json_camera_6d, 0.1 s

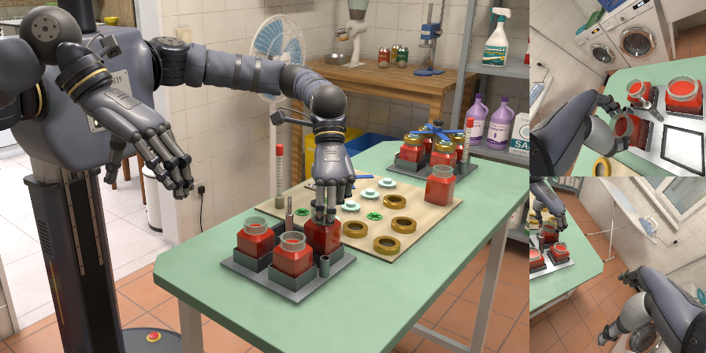R -164 5 681, 1 92 39, 96 10 -26, 96, tips 15 -12 123, 21 106 124, 4 106 125, -13 107 122, -28 104 102. L 114 71 961, 1 92 39, -1 -39 92, 40, tips 16 -19 124, 24 -73 125, 6 -74 126, -10 -43 56, -22 -42 51. Base. Camera 557, -1 -92 -39
{"right": {"position": [-0.164, 0.005, 0.681], "rotation": [0.276, -0.376, 0.885, 0.961, 0.095, -0.259], "gripper": 0.096, "thumb": [0.015, -0.012, 0.123], "index": [0.021, 0.106, 0.124], "middle": [0.004, 0.106, 0.125], "ring": [-0.013, 0.107, 0.122], "little": [-0.028, 0.104, 0.102]}, "left": {"position": [0.114, 0.071, 0.961], "rotation": [-1.000, 0.009, -0.004, -0.008, -0.392, 0.920], "gripper": 0.040, "thumb": [0.016, -0.019, 0.124], "index": [0.024, -0.073, 0.125], "middle": [0.006, -0.074, 0.126], "ring": [-0.010, -0.043, 0.056], "little": [-0.022, -0.042, 0.051]}, "base": [0.000, 0.000, 0.000]}

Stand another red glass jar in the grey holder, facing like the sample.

{"right": {"position": [-0.164, 0.005, 0.682], "rotation": [0.275, -0.376, 0.885, 0.961, 0.095, -0.259], "gripper": 0.096, "thumb": [0.015, -0.012, 0.123], "index": [0.021, 0.106, 0.124], "middle": [0.004, 0.106, 0.125], "ring": [-0.013, 0.107, 0.122], "little": [-0.028, 0.104, 0.102]}, "left": {"position": [0.114, 0.079, 0.965], "rotation": [-1.000, 0.010, -0.004, -0.008, -0.392, 0.920], "gripper": 0.025, "thumb": [0.017, -0.041, 0.119], "index": [0.023, -0.063, 0.123], "middle": [0.006, -0.062, 0.121], "ring": [-0.010, -0.044, 0.056], "little": [-0.021, -0.041, 0.051]}, "base": [0.000, 0.000, 0.001]}
